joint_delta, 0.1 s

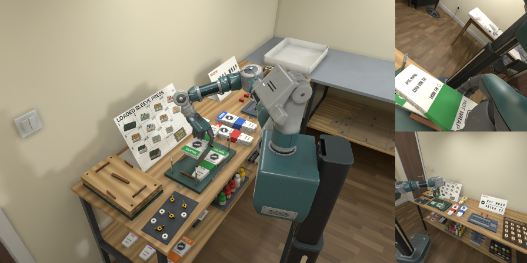R joints 109 71 -121 98 -59 103 45, 374 -346 179, 0 1 -100, -94 34 0, 66, tips 15 6 125, 24 86 125, 6 88 125, -10 43 56, -22 42 51. Torso joints 714. Base. Camera 128 707 1062, 20 -77 -61, -97 -24 0

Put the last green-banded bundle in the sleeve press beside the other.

R442465493438485457451485t501525498i500489500m500487498r500500500l500500500 B500500500
